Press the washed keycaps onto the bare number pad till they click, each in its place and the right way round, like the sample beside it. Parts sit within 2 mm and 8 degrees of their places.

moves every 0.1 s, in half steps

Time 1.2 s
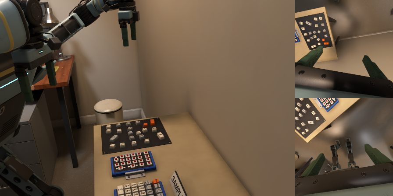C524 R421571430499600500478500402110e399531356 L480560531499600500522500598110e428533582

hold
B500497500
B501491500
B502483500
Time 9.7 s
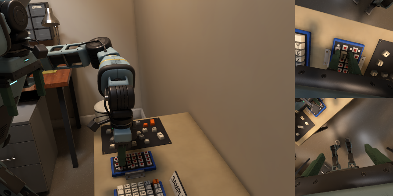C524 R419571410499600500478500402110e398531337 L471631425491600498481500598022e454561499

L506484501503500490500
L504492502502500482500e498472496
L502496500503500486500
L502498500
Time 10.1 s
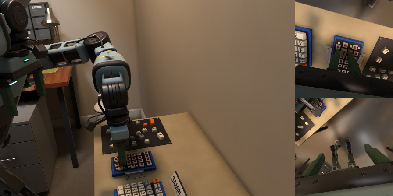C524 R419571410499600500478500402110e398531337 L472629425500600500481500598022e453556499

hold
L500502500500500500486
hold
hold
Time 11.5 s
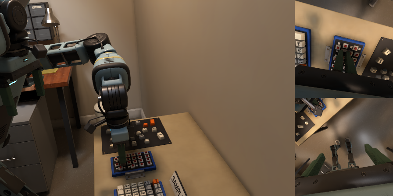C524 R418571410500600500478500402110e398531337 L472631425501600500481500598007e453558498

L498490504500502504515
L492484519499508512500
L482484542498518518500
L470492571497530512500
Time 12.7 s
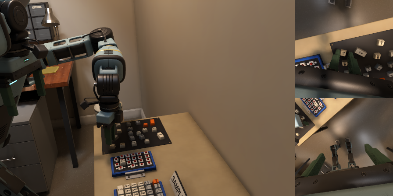C524 R419571410499600500478500402110e398531336 L459632456491600502526500596022e452557529

hold
L500504500
L500520500
L500534500
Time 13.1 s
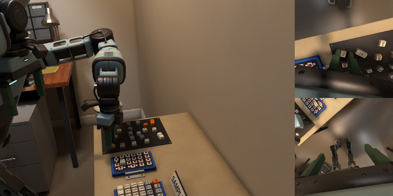C524 R419571410499600500478500402110e398531337 L459635456491600502526500596022e452558529

L502528500
L502512500500500500493
hold
hold
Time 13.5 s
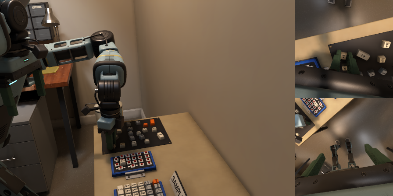C524 R419571410499600500478500402110e398531337 L459637456491600502526500596017e452560528

L500500500500498500496
hold
L500500500500500500500
L500496500
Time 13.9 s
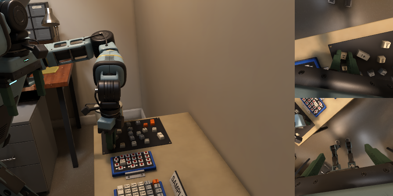C524 R419571410499600500478500402110e398531337 L459637456491600502526500597017e452560528

L500484500
L500470496
L504468480500492500500
L508472457500482500500
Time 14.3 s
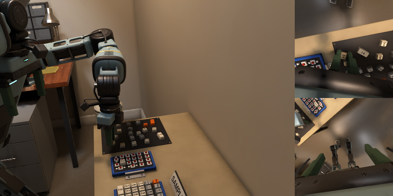C524 R419571410499600500478500402110e398531337 L460631453491600502522500598017e452558528

L518478428500472500500e510486433
L522484406500462500500
L523490398500458500500
L522496404500462500500
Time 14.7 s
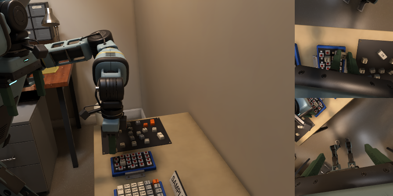C524 R419571410499600500478500402110e398531337 L464628433490600500494500600017e454557511

L517500424498470500500
L512504449498480498500
L506504475500490498500
hold
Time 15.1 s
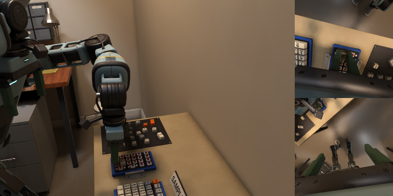C524 R419571410499600500478500402110e398531337 L466629424491600499482500598017e453558499

hold
hold
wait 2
L500512500
L500522500
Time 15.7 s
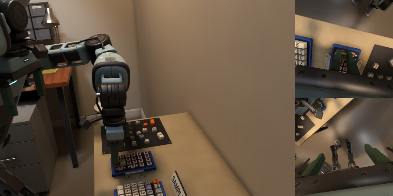C524 R419571410499600500478500402110e398531337 L466630424491600498482500598017e453559499

L500518500
L502508500500500500510
L500502500500500500505
hold
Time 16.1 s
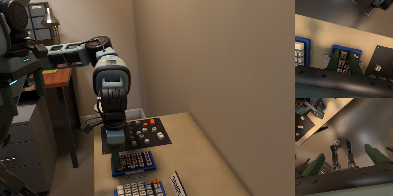C524 R419571410499600500478500402110e398531337 L466632424491600498482500598024e453560499

L502492500
L504484502
L506484501501500490500
L506492501502500482500
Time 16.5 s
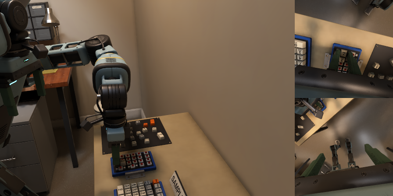C524 R419571410499600500478500402110e398531337 L467630424492600499482500598022e453558499

L504496500503500486500
hold
hold
L500500500500500500486
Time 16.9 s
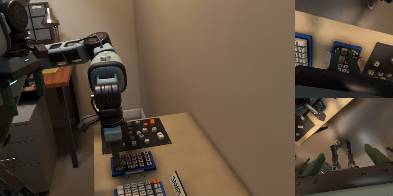C524 R419571410499600500478500402110e398531337 L468629424500600500482500598022e453557499

Le500490498
hold
hold
L500502500
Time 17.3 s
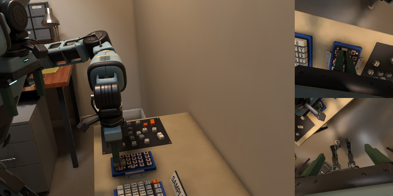C524 R419571410499600500478500402110e398531337 L468629424500600500482500598006e453555498

L500508500
L500516500
L500526500
L500530500
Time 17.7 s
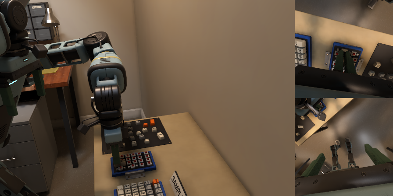C524 R418571410500600500478500402110e398531337 L468631424501600500482500598006e453556498

L500532500
hold
hold
L498508500
L498490504500500504517
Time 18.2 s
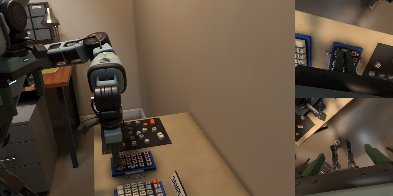C524 R419571410499600500478500402110e398531337 L468631424501600500482500598006e453557498

L502484520497498512500
L505484540495496516500
L508492570497492512500
L512494589499492506500
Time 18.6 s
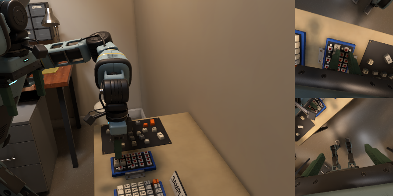C524 R419571410500600500478500402110e397531337 L468628432491600498479500598023e454557507

L515496599500490502500
L513498601500490500500e490490593
L511500601500490500500e482488592
L513502599500492500500
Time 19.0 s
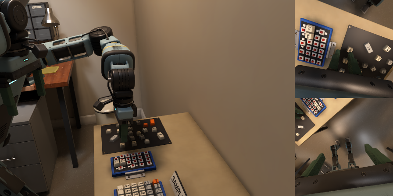C524 R419571410500600500478500402110e397530336 L472628454491600497472501596023e452555528

L512510595502492500500
L512514589502492500500
L508518570500494502500
L506518548500496502500
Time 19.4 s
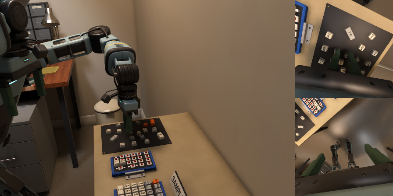C524 R419571410499600500478500402110e398531336 L474630473491600496467500594023e447557544

L502512522500498500500
L501504506
L500500500
hold
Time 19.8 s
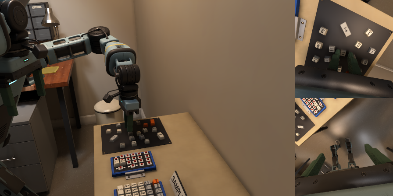C524 R419571410499600500478500402110e397531336 L474632476491600496466500594023e446558546

L500504500
L500520500
L502534498e505508492
L502528498
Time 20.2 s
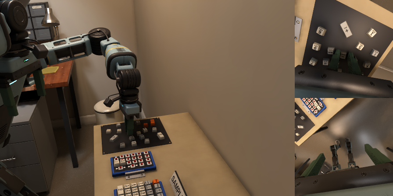C524 R419571410499600500478500402110e398531337 L475637476491600496466500594023e447559545

hold
hold
L500500502500500500492
hold
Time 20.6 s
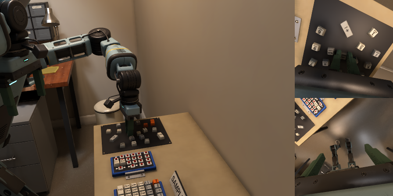C524 R419571410500600500478500402110e398531337 L475637476491600496466500594017e447560545

hold
hold
L500498500500498500497
L500484500
L500470496500500500500
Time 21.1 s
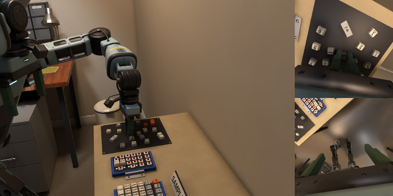C524 R419571410499600500478500402110e398531337 L475636476491600496465500594017e447559545

L502468480500502500500
L508472457500504500500
L516478430502508500500
L520484408502510500500
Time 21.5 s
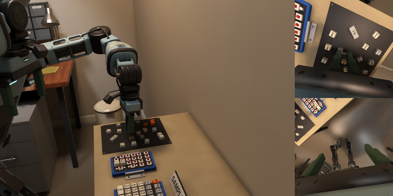C524 R419571410499600500478500402110e398531337 L476630467491600497468500595017e449557538

L521490398500510500500
L523494398500508500500e519500398
L523498398500508500500
L523500398500510498500
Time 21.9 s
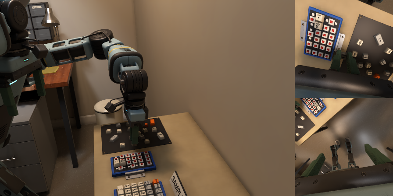C524 R419571410499600500478500402110e398531337 L481628445490600498474500597017e454558515

L522502402500510500500
L520502410498508500500
L516504428498506498500
L510504451500504498500
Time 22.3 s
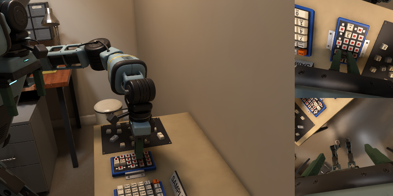C524 R419571410499600500478500402110e398531337 L484628427490599498480500598017e453562494

L506502475
hold
hold
hold
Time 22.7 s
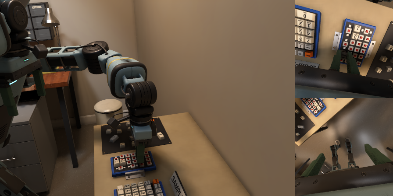C524 R419571410499600500478500402110e398531337 L485629423490600498481500598017e452563490

hold
L500510500
L500520500500502500500
L500520500
